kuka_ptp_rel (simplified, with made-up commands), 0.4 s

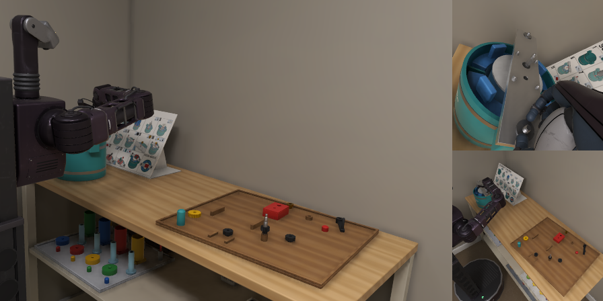R joints 99 -5 -92 73 88 -57 32, 485 233 187, -13 4 -99, 62 78 -5, 10, tips 15 22 91, 15 54 91, 5 37 55, -8 35 49, -17 32 46. Torso joints 626. Base. Camera -667 -1067 547, 84 50 -22, 53 -85 7

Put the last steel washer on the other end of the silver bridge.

GRIP(17.8)
SET_thumb({thumb_x -1.0, thumb_y -9.0, thumb_z 2.1})
SET_index({index_x -1.0, index_y 9.5, index_z 1.5})
SET_middle({middle_x 0.0, middle_y 0.0, middle_z 1.0})
SET_ring({ring_x 0.1, ring_y -0.1, ring_z 1.2})
